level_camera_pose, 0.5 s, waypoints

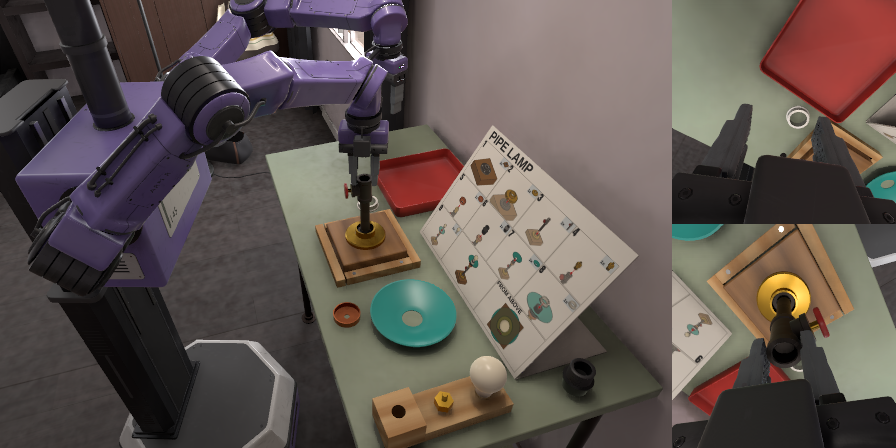R 31 579 826, 0 100 0, -99 0 14, 32. L 97 553 1107, 0 100 0, 65 0 -76, 59. Base. Camera 1545, -3 65 76, 100 5 0
R508645456500600500401500514032 L524638527500600500565500424059 B500500500

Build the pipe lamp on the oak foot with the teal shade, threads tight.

R508644456500600500400500498047 L524638527500600500566500425059 B501500500
